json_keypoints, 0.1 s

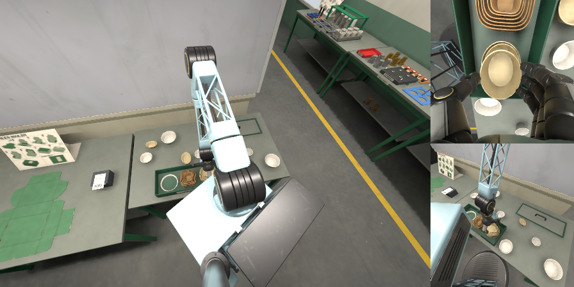R 361 -100 117, 2 -1 -100, 87 -50 2, 84, tips 0 -57 176, 30 44 178, 0 50 178, -30 43 178. Base. Camera -8 157 1185, 40 -35 -85, -66 -75 0
{"arm": {"points": [358.7, -98.9, 237.3, 315.5, -73.6, 116.5, 405.7, -125.4, 118.2], "thumb": [0.0, -57.4, 175.8], "index": [30.3, 43.8, 177.9], "middle": [0.0, 49.9, 178.3], "ring": [-30.3, 42.8, 177.9]}, "base": [0.0, 0.0, 0.000]}

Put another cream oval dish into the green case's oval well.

{"arm": {"points": [359.2, -99.2, 223.7, 322.7, -77.4, 103.0, 399.5, -122.4, 104.5], "thumb": [0.0, -51.8, 175.8], "index": [30.3, 40.3, 177.3], "middle": [0.0, 48.5, 178.2], "ring": [-30.3, 39.7, 177.5]}}
